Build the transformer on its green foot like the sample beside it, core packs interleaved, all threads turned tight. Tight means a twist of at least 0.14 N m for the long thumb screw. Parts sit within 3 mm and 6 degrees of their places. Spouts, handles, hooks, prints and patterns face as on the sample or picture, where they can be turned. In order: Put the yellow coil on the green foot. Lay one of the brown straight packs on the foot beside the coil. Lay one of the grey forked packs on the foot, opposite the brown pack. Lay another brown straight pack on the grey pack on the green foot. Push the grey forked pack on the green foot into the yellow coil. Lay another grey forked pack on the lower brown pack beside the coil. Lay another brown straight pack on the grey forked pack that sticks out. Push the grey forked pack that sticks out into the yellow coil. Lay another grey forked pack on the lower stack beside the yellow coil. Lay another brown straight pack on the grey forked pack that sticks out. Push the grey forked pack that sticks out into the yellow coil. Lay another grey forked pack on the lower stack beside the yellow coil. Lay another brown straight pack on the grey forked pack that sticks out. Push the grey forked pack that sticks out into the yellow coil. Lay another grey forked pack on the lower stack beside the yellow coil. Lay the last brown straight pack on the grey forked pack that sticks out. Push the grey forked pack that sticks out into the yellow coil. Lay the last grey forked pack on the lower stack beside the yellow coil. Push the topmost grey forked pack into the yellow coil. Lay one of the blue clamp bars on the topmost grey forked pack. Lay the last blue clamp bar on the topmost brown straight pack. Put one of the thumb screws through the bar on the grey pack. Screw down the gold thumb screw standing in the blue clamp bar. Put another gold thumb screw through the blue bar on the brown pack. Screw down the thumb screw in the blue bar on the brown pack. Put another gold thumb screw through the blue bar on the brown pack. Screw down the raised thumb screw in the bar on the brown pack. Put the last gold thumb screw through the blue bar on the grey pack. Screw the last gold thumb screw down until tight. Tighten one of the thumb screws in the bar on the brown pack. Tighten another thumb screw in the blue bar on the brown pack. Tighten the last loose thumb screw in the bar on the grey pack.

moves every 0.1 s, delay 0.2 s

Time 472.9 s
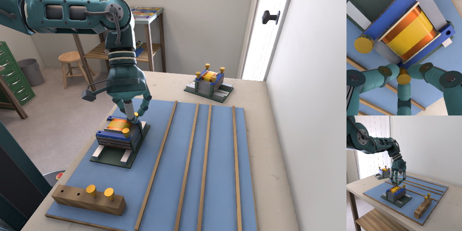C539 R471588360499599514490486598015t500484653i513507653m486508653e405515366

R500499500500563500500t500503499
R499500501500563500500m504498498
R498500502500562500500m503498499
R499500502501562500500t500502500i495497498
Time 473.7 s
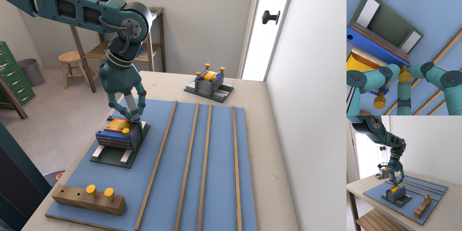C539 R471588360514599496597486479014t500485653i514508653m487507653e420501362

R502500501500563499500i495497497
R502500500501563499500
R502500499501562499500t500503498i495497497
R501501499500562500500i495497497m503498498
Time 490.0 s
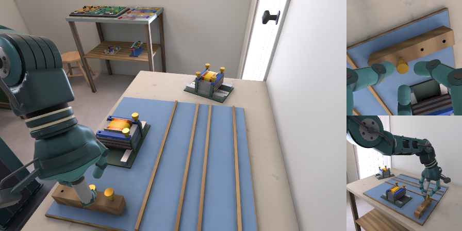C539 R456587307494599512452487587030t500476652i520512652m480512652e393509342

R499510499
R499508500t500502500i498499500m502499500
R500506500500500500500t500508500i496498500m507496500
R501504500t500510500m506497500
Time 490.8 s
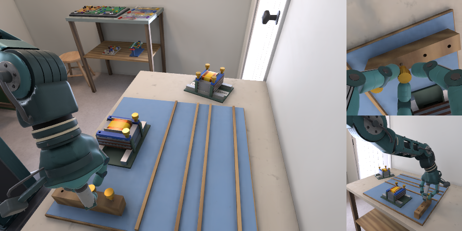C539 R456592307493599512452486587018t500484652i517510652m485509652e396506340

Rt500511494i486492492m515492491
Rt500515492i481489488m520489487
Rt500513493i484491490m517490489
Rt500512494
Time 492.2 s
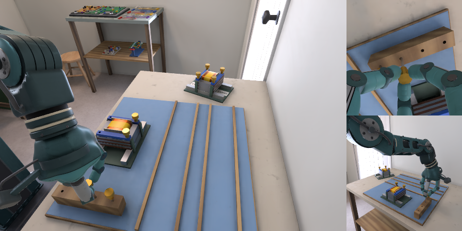C539 R456586306494599512452487587012t500487651i513508651m487507652e393510342

Rt500517490i478488485m523487484
hold
Rt500517490m523486484
R500499500t500518490i477487484m524486483
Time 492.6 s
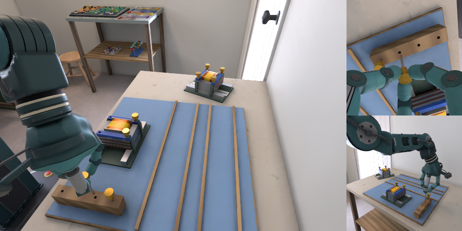C539 R456581307493599512452486587011t500487651i513507651m487507651e392511343

R500495500e501494499
R500488500e501487499
R500482500e501481499
R499482500e500482500
R499488500t500512493i484491490m518490489e500488500
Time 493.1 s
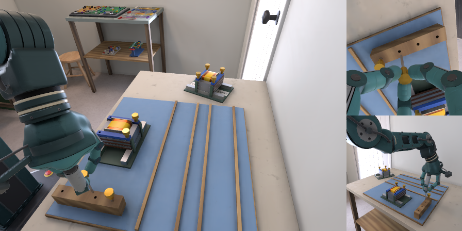C539 R456580307493599512452486587011t500487651i513507651m487507651e392509342

Rt500512494i485492491m517490490
Ri484492491
Rm517490489
hold
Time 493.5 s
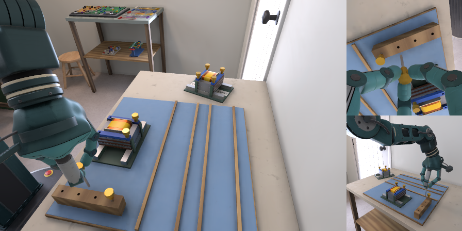C539 R455574307493599512452486587012t500487651i513508651m487507651e392504343

hold
R499498511500499500500
R498496524500498500500
R497495541500496501500
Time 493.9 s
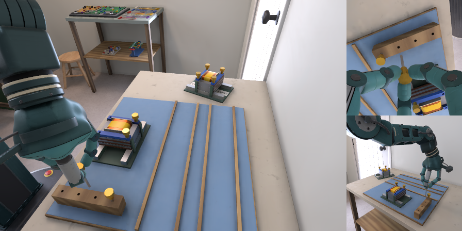C539 R456574307493599512452486587012t500487651i513508651m487507651e392504343

R496494552500495501500
R496495559500495500500
R495495560500495500500t500514493i482490489m519489488
R495496560500495500500t500516491i479489487m522487486
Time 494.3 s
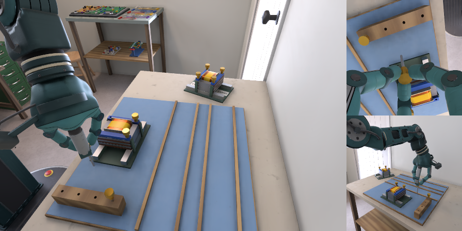C539 R455572321492599511448486584012t500487651i513508651m487507651e387511351

R495497559500494501500t500518489i477488484m524486483
R496500558500495501500t500518490i477488485
R496503554500495500500t500512493i484492490m517490489
R497507541500496500500t500512494i484492491m517490490
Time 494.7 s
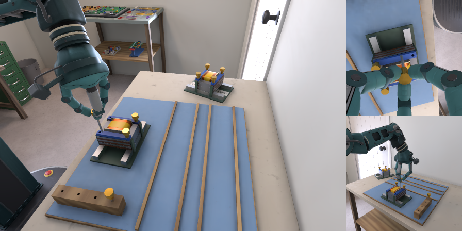C539 R453570343492599510443487581012t500487651i513507651m487507651e382517363

R498510527i484492491
R499507512i484492490m517490489
hold
hold
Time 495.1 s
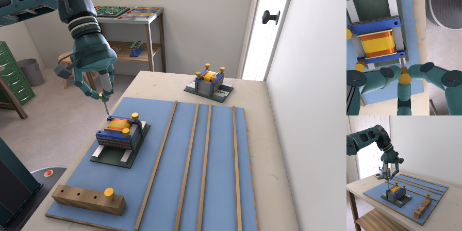C539 R452573364491599509438487577012t500487651i513508651m487507652e380518370

Ri484492491
hold
R501502500499499499500
R501504500
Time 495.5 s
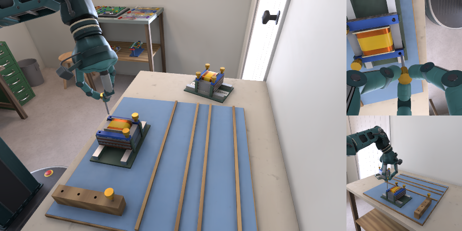C539 R451574364491599509438487577012t500487651i513508651m487507651e380518371

R500505500
R500504500
R500504500
R500503500
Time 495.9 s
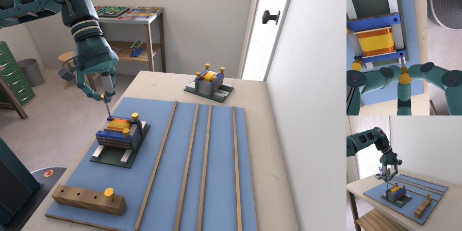C539 R452575365492599508437488577012t500487651i513508651m487507651e380518371

R500503500
R500503500
hold
hold
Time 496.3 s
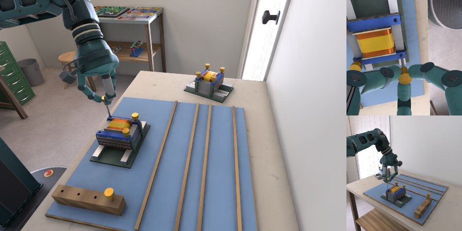C539 R452576365492599508437488577012t500487651i513508651m487507651e380518371

hold
R500502500500496500500
R500504500500492500500
R500506500500489500500
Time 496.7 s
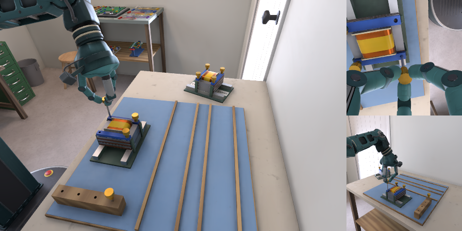C539 R452577365492599508437488577012t500487651i513508651m487507651e380518371

R500506500500489500500
R500507500500488500500i484492491
R500506500500488499500i484492491
R500504500500492499500t500513493i484492491
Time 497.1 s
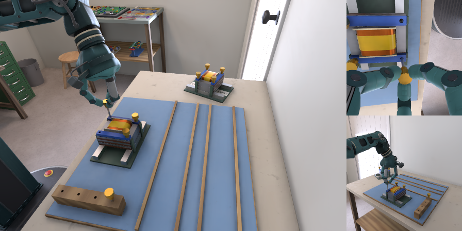C539 R452579365490599507426488566012t500487651i513508651m487507651e379519370

Ri484492491
Ri484492491
Ri484492491
R500500501500499500500i484492491
R500503501500493500500i484492491
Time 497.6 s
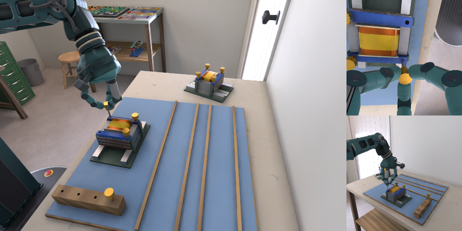C539 R452581364490599506420489559012t500487651i513508651m487507651e377520370

R500507501500487500500i484492491
R500510500500483500500i484492491
R500510500500483500500i484492491
R500509500500484500500i484492491
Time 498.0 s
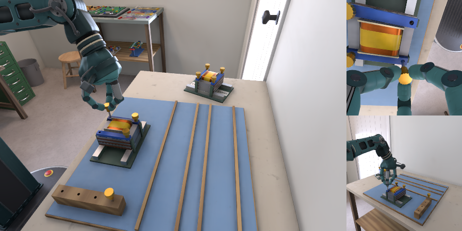C539 R452583365490599505413489549012t500487651i513508651m487507651e377520370

R500507500500487500500i484492491
R500506500500490500500i484492491
R500505500500494500500i484492491
R500504500i484492491
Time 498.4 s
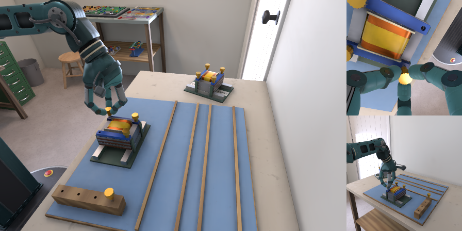C539 R452586365489599502406489531012t500487651i513508651m487507651e376521369

R500503500t500514492i483492490m519489488
Rt500513493i484493491m518490489
Rt500515492i481491489m520488487
Rt500517490i478489486m523487484
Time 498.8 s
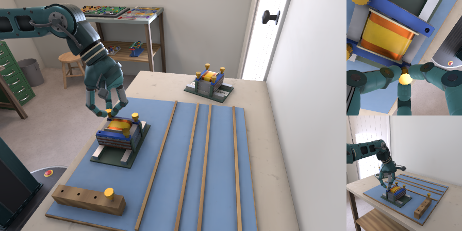C539 R452588365489599502404489526012t500487651i513508651m487507651e376520369

Rt500519489i476488484m526485481
R500501499500503500500i476488484
R499500499502522501500i476488484
R498500499503544502500i476488484
R498500499502558502500i476488484
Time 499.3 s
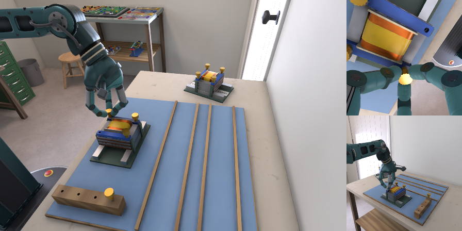C539 R452588365489599502404489527011t500487651i513507651m487507651e376521369

R498500499501562501500i476488484
R498500500500563501500i476488484
R498500500500563501500i476488484
R499500501500563501500i476488484
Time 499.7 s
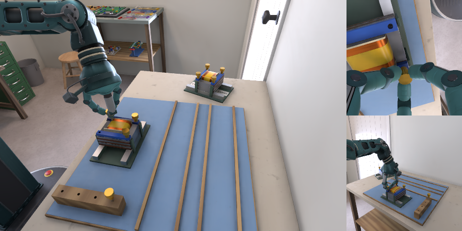C539 R452588365494599513456485589011t500487651i513507651m487507651e381518370

R499500501500562500500i476488484
R500500501500562500500i476488484
R500500501500563501500i476488484
R500500501500563501500i476488484
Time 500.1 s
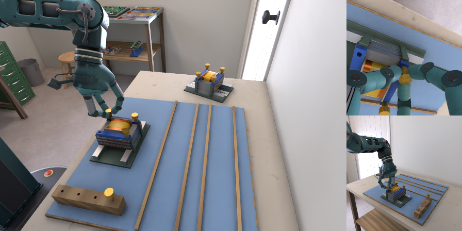C539 R451588365507599513541485590011t500487651i513507651m488507651e390511371

R501500501500563500500i476488484
R501500501501563500500i476488484
R502500501501563500500i476488484
R502500501501563499500i476488484
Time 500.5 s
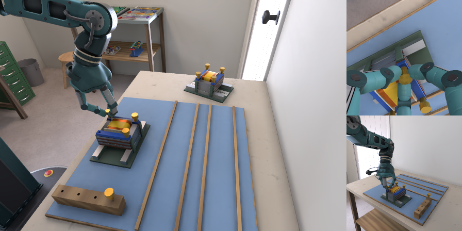C539 R451588365513599503596486524011t500487651i513507651m488507651e399502369

R502500500500563499500i476488484m526486481
R503500500500563499500i476489484
R503500500500563499500i476489484
R503500499501563499500i476489484m526486481
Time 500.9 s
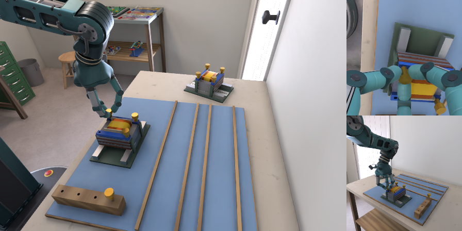C539 R451588365511599491579486441011t500487651i513507651m488507651e398503365

R503500498501563499500i476489485
R503500498500563499500i476489485
R502500498499563499500i476489484m526486481
R502500497499563499500i476489485m526486481
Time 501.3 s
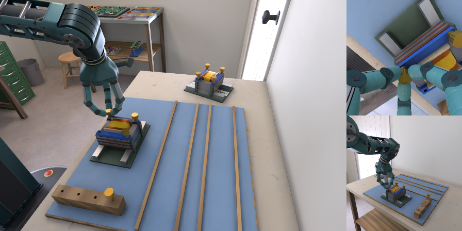C539 R451588365499599487504487401011t500487651i513507651m488507651e390511363

R501500497499563499500i476489485m526486481
R501500497499563498500i476489485m526486481
R500500497499559498500t500516491i480491488m521488485
R500499497499544499500t500506497i492496496m509495495
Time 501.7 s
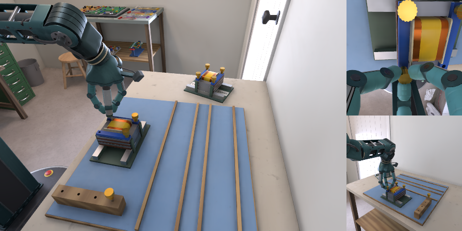C539 R452588365489599490434485426011t500487651i513507651m488507651e381517364

R500499498499526499500t500499500i501500500m499500500
R500500499499512499500t500499500
R500500499t500498500i501501500m499501500
Rt500498500i502501500m499501500
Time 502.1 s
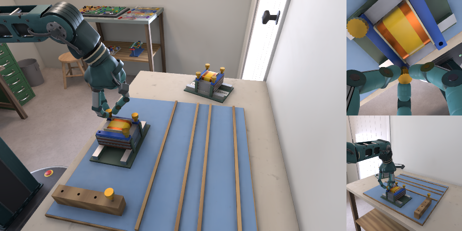C539 R452588365486599499403486482014t500485651i514508651m486508652e377520366

Rt500498500
hold
R500499499499495500500t500495500i504502500m496503500
R499498500499487500500t500494500m495503500
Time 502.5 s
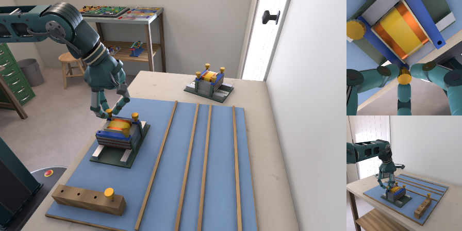C539 R452588365486599498402486484018t500483651i516509651m485509652e377520367

R499498500500470500500t500494501i504502501
R499498500500453501500
R500499500500442500500i502501501
R500499501500438500500t500501500i500500501m500500501
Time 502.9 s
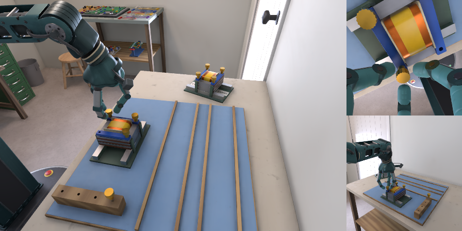C539 R451587365487599494411486456029t500477652i519511652m480511652e377520366

R500500501501437500500i498499499m502499499
R500499500501437500500t500508497i489494495m510494496
R500500500500437500500t500500501i499499500m501500500
R500500499500438500500t500506498i493496497m507496497
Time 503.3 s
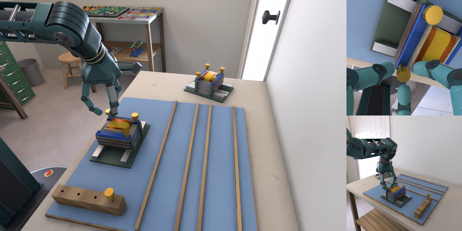C539 R451587365497599486477486404028t500477652i519511652m481511652e383516364

R500499500500438501500t500510496i488493494m512493494
R499499500500438501500t500499501i503502502m497502502
R499500500500437501500t500496502i506504503
R499499499500437500500t500495502i507504503m492505504
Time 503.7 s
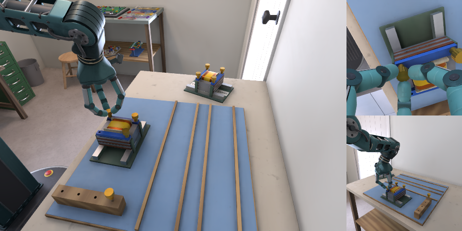C539 R451587365509599488560485421013t500483651i513507650m488507649e393508363

R500499499500437500500m496502502
R500500500500438501500t500499500i501500500m499501500
R501499500500438501500
R500500500500437500500t500501500
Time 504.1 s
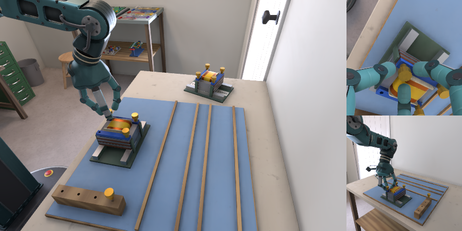C539 R451587364514599499599486498027t500478653i519511653m481511653e399502366

R500500500500437500500
R500500500500438500500
R500500499499438500500
R500501500499437500500
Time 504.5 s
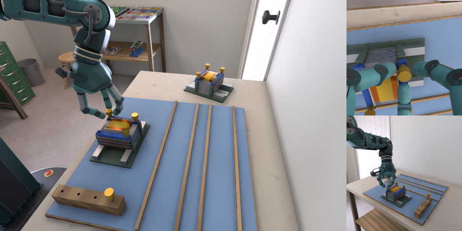C539 R451587365509599511564486575026t500479653i519511652m481511652e396506370

R501500500500437500500
R501500500500437500500
R500500500500438500500
R499501500500438500500t500502500i499499500m501499500
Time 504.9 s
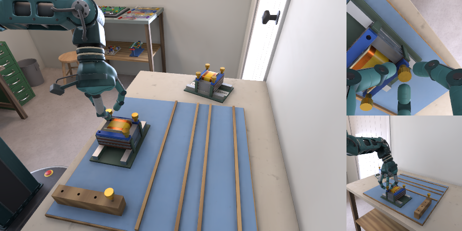C539 R452587365497599514481486597026t500479653i519511652m481511652e386514371

R500501500500439500500t500505500i496498500m504498500
R500502501500440499500t500505500
R501501500500457499500t500504500i496498500m504498500
R501500499500480499500t500504498i496498498m504498498
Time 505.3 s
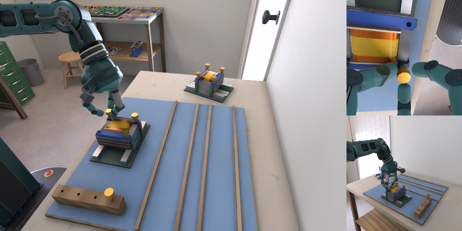C539 R451587365487599507413485548022t500482653i517510652m483510653e379519369

Rt500510495i488493493m512493493
Rt500510495i488493493m513493493
Ri490494495
Rt500509496i488493494m513492493
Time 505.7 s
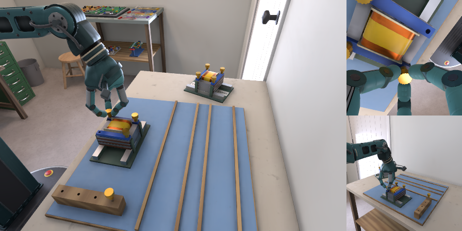C539 R452587365487599503403486522013t500486651i513508651m486508651e377520368

hold
R499499499
Ri489494494
Ri490494495m512493494
Rt500508496
Ri491495495m511494494
R498499499500507500500t500509496i489494494m513493493
R498499499500528501500t500510495i488493493m514492492
R498500499500548501500
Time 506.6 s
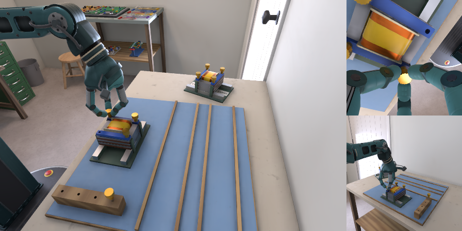C539 R452587365487599503403486522013t500486652i513507651m486508652e377520368

R498500499500559501500i489494494
R497499499499562500500m513492493
R498499500499563500500
R498499500499563500500
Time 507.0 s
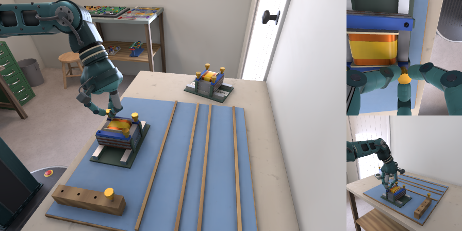C539 R451587365490599511431485570012t500486651i512507651m486508652e379519370

R498499500500563500500
R499499500500563500500
R499499500500563501500
R499499500500563501500
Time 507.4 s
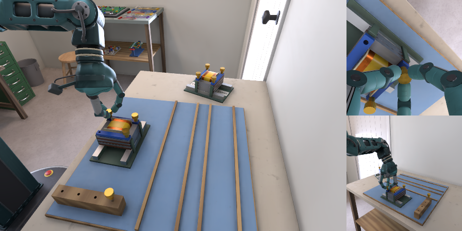C539 R451587365502599514511486598012t500486651i513507651m486508652e387513371

R500499500500562500500t500509496i489494494
R500499500500562500500
R500499500500563500500i489494494m512492493
R500499500500563500500i489494494
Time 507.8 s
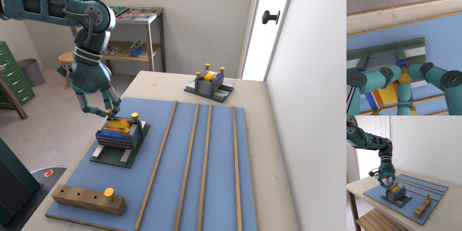C539 R451587365511599509578486562012t500487651i513507651m486508652e397505369

R501499500500563500500
R501499500500563499500t500508497i490495495m511493494
R501499499500563499500t500507497m511493494
R501499499500563499500i490495495m510494494
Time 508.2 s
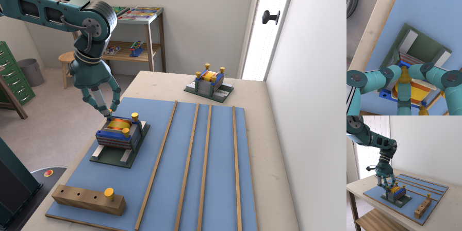C539 R451587365512599495594487468013t500487652i513508651m487508652e399502366

R501499498500563499500i491495495m509494495
R501499498500563499500t500506497i492496496m508495496
R501499498500563498500i493496496m507495496
R500499497499564498500t500505497m507496496
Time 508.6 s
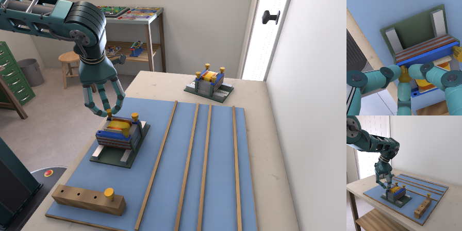C539 R451587365503599486535486407013t500486652i513508652m487508652e392509363

R500499497499564499500
R500500497499563499500i493497497
R500500498499562498500t500509496i491495495m509494495
R499499498499558498500t500508497i492496496m508495496
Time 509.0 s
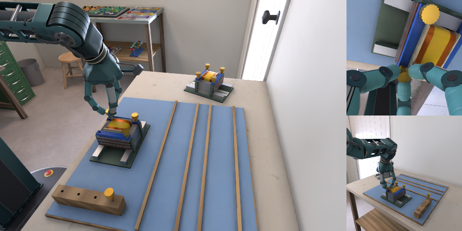C539 R451587365491599488450485415014t500485652i513508651m487508652e383516364

R499499498499542498500t500503499i497499499m503498499
R500499498499525499500t500499500i501500500m499500500
R499499499499511499500t500498500i501501500m499501500
Rt500498500i502501500m498501500
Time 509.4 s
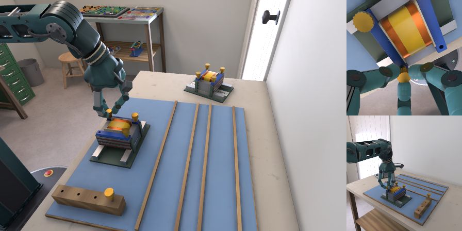C539 R451587365485599497404485474014t500485652i513508651m487508652e377520366

R500500499t500498500i502501500m498501500
Rt500498500i502501500m498501500
Rt500498499
Ri501501500m499501500
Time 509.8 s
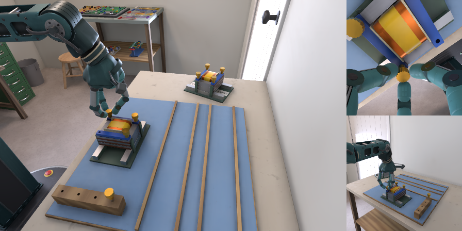C539 R451587365486599498402486484019t500481653i515509652m485509652e377520367

Rt500499500i502501500m498501500
hold
R500500500i502501501
hold
hold
